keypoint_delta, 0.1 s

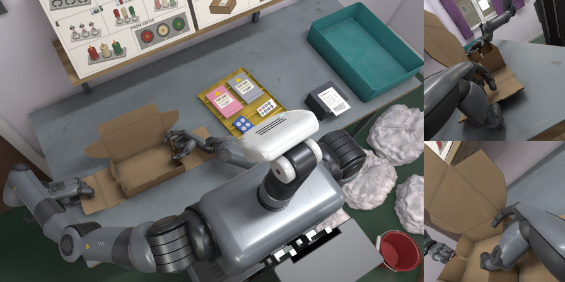R -123 1121 519, -86 17 -47, -46 10 88, 36, tips 21 10 120, 27 83 121, 6 44 67, -13 42 60. L -417 1175 346, 37 93 -3, -84 32 -44, 15, tips 17 -24 107, 26 -67 109, 6 -44 75, -13 -40 67. Base. Camera 1189, 2 90 44, 100 -3 0

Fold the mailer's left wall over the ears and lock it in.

R500504498499500504503500496t497501500i500499500m500500500r500499501 L510492505503499503495502499t500499500i500500500m500500499r500500500 B500500500
